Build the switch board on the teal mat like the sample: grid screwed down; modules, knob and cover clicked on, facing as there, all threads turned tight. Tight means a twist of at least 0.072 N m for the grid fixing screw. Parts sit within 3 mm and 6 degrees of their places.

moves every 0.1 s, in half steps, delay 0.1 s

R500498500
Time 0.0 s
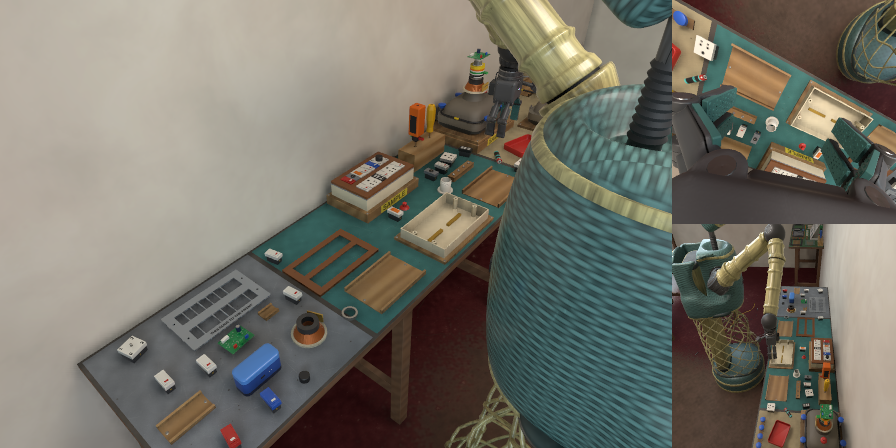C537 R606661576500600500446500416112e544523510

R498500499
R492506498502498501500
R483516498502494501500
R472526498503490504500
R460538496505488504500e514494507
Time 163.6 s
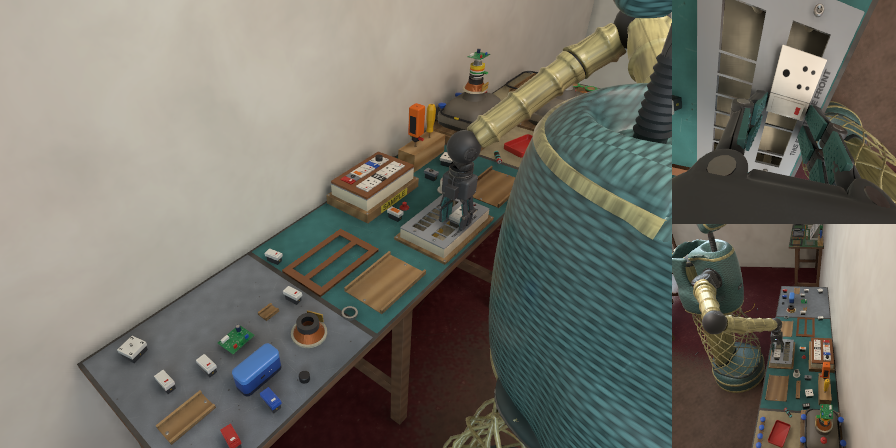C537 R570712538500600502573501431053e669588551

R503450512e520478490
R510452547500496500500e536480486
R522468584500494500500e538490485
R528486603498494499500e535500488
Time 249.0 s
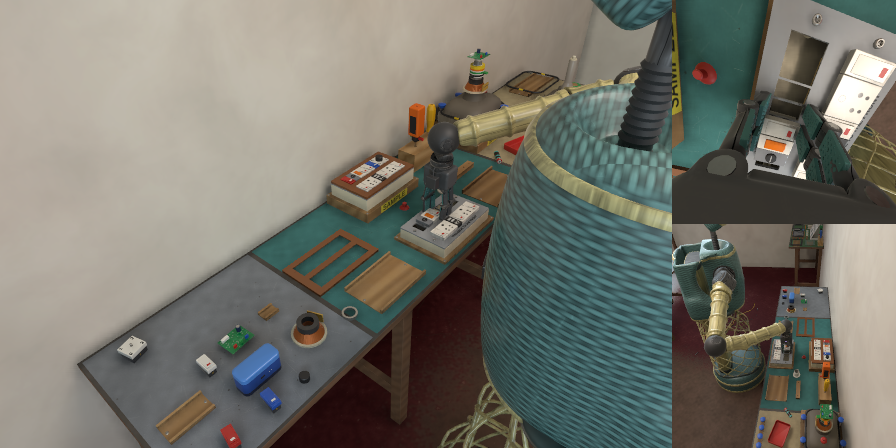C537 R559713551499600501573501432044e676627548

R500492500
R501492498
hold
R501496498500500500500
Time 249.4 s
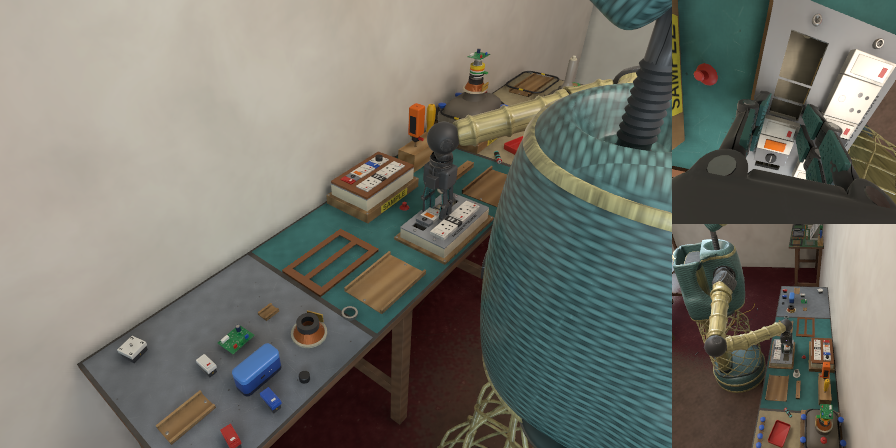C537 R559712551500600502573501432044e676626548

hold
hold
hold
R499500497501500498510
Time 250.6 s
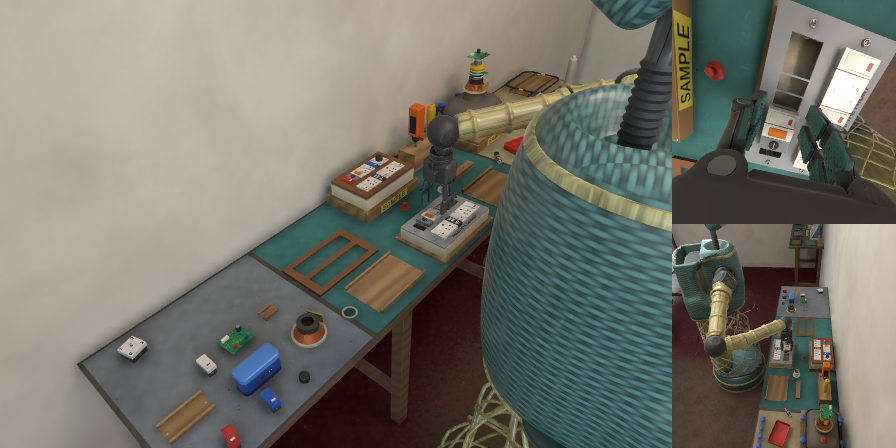C537 R558706550500600502573501432053e677627548

R427486440
R430496442498500499500
R435498442
R435498442
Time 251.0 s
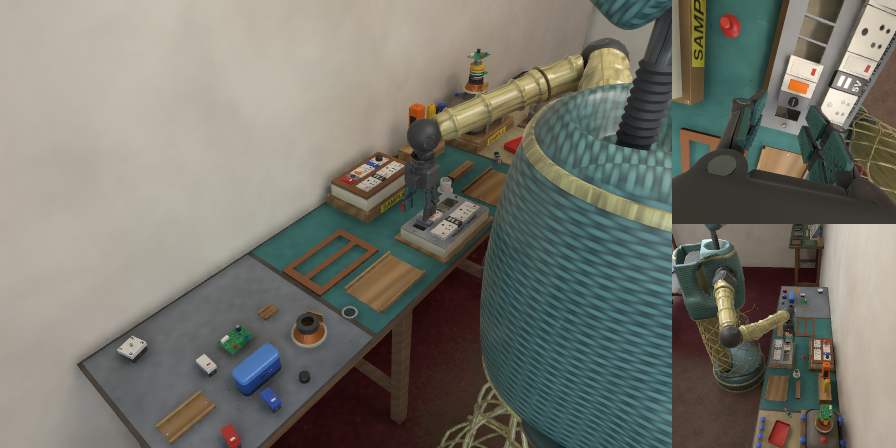C537 R543703537501600502573501432053e658612560

R429500439
R423500434
R420498432
R418498431
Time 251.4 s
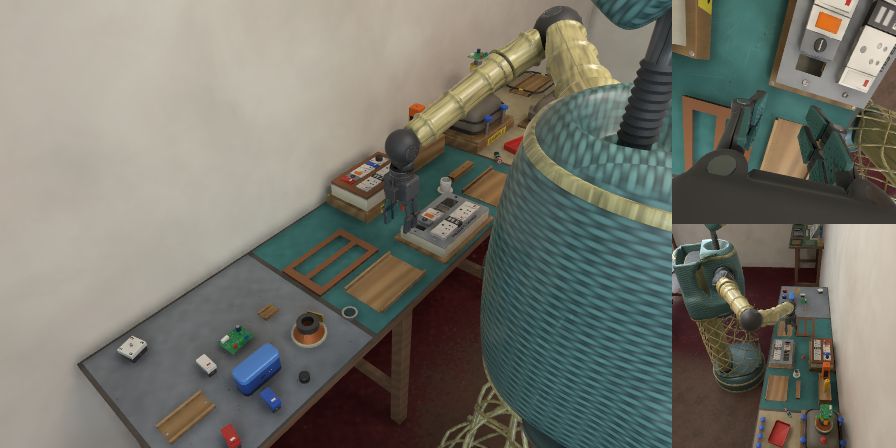C537 R527703524501600502573501432053e628594568

R419500429e356462499
R417500429e361472493
R417500429e367478486
R415500428e368480478
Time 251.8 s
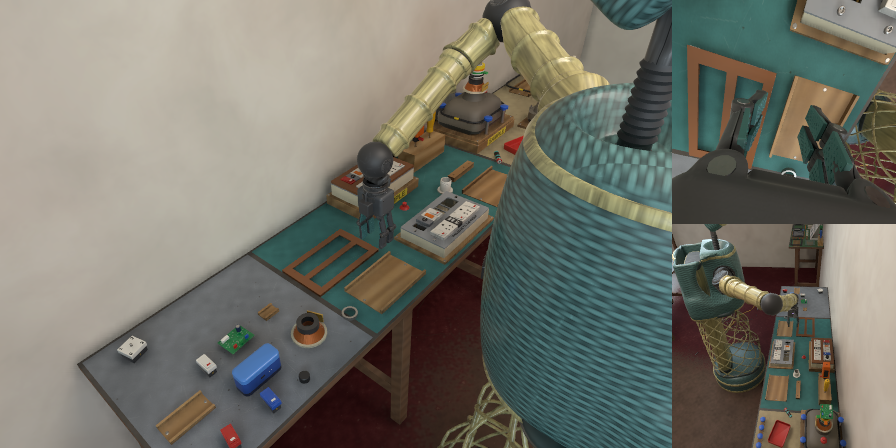C537 R507702507501600502573501432053e588582568

R417500429e374488470
R416500430e381492467
R416500430e387496463
R417500429e391498458
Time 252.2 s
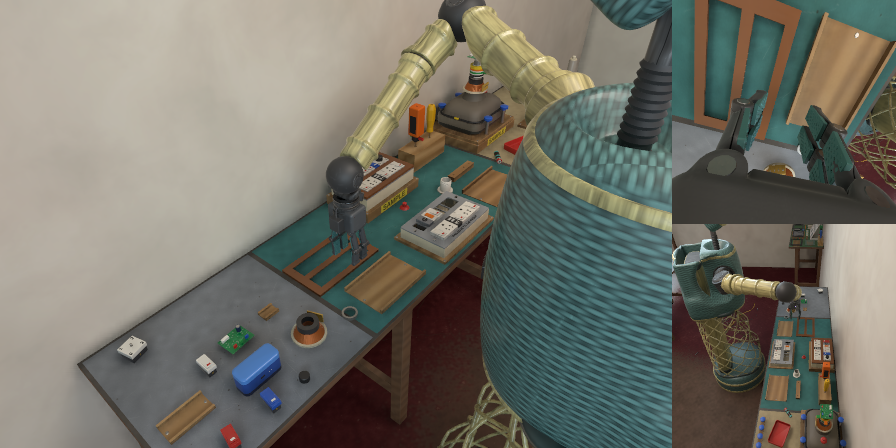C537 R489703492501600502573501432053e561580561

R417500429e396502454
R418498431e405502454
R418500431e408506451
R418500431e414506449
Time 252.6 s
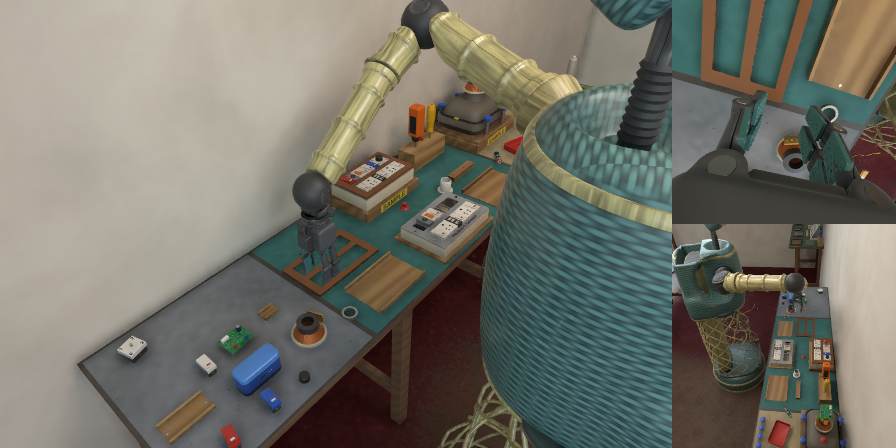C537 R473702479501600502573501432053e544580553

R419500429e414508443
R419500429e421512444
R418500431e424514441
R420500432e428514438
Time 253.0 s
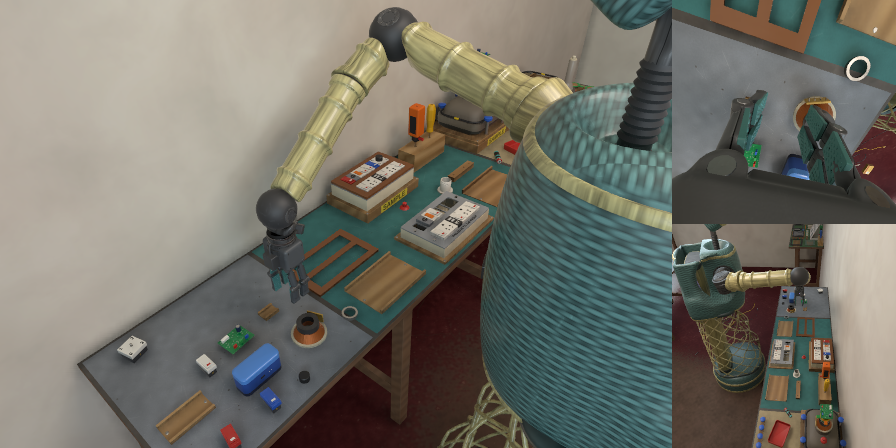C537 R454703464501600502573501432053e525582541

R418498431e429516435
R418498431e434516435
R419500429e436520431
R420502432e440522431
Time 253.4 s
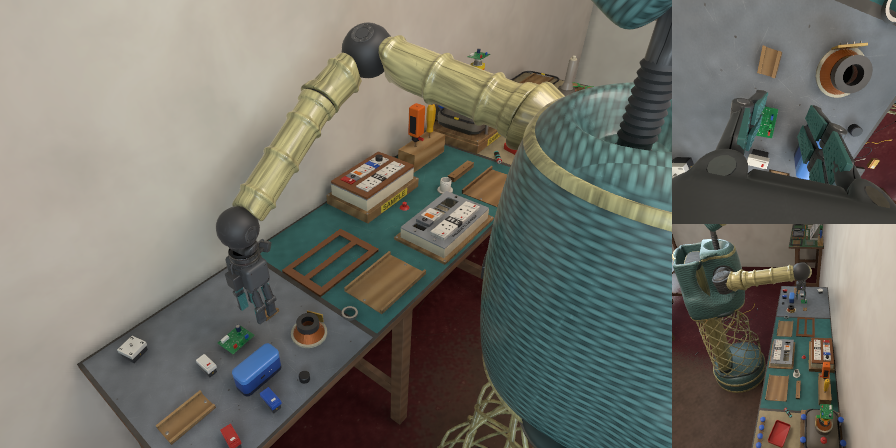C537 R436702449501600502573501432053e509585526

R418502431e442526427
R420508432e444530424
R424516437e451532427
R447534454e463538444
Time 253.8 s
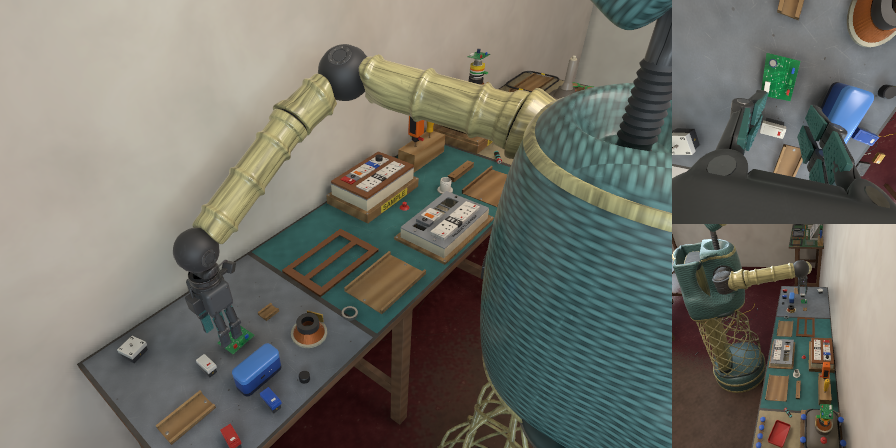C537 R418704434501600502573501432053e496591510

R470546474
R488538492
R497518501
R501506503
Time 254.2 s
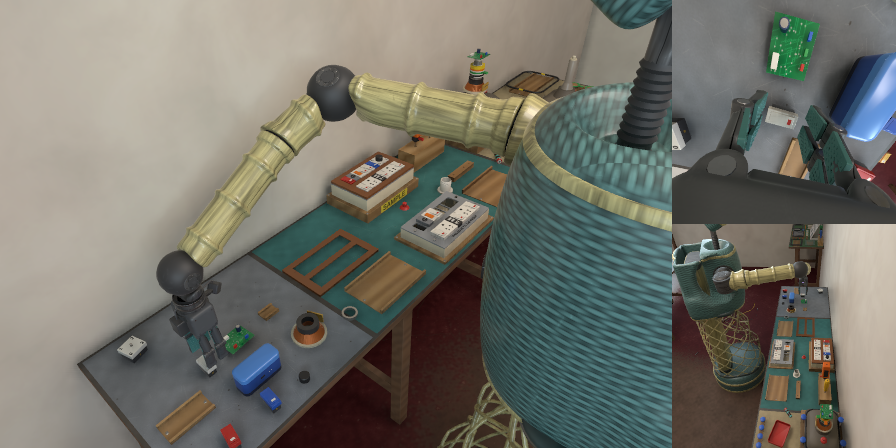C537 R412712429500600502573501432053e489598501

hold
hold
hold
R502500501
hold
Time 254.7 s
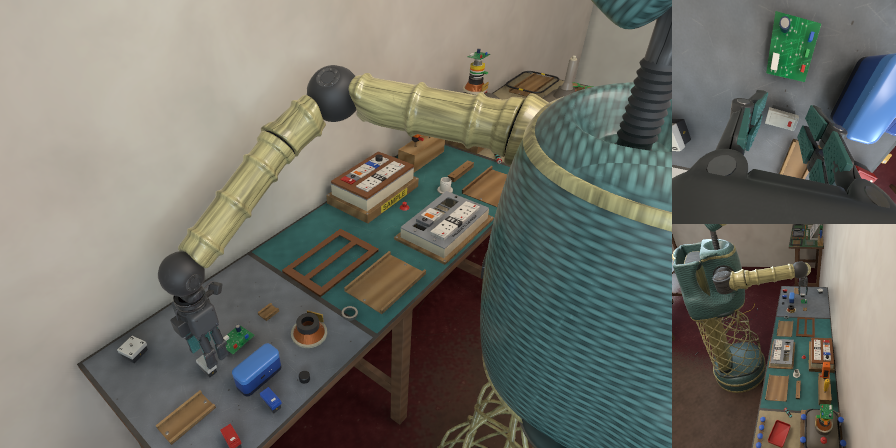C537 R412712429500600502573501432053e489599501

R502500501
hold
hold
hold
R500512500
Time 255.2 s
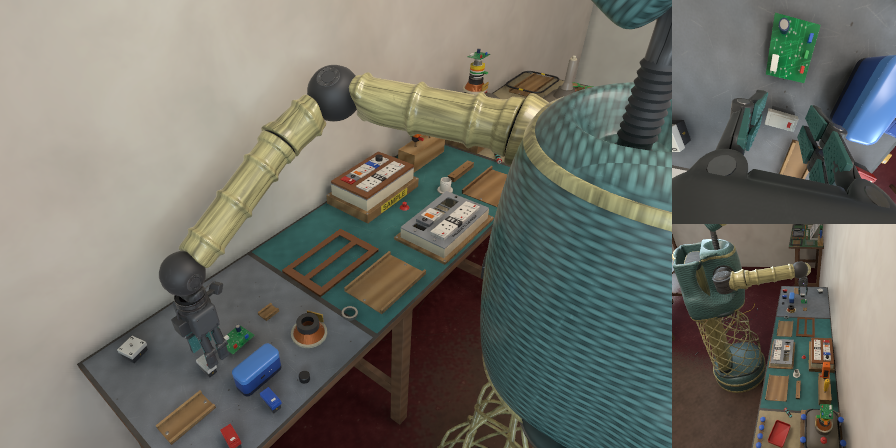C537 R413712429500600502573501432053e490598501

R500524500
R499528497
R499522497e500518500
R500512500
